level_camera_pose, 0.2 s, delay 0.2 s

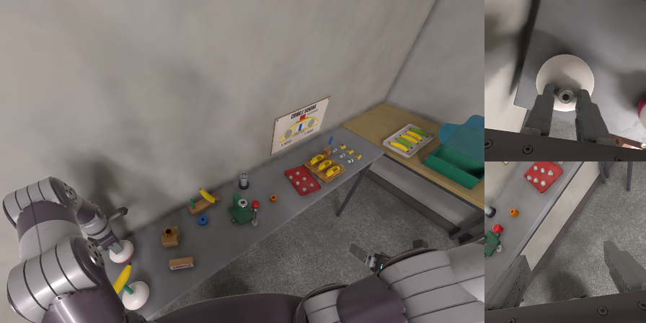R 396 664 262, -10 69 72, 95 28 -14, 94. L -483 797 340, 0 100 -2, 71 -2 -70, 30. Base. Camera 879, 0 70 71, 100 0 0
R599666316490569572595528486094 L379699335500600498571498430030 B500500500

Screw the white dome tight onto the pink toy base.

L379700335500600498571498430000
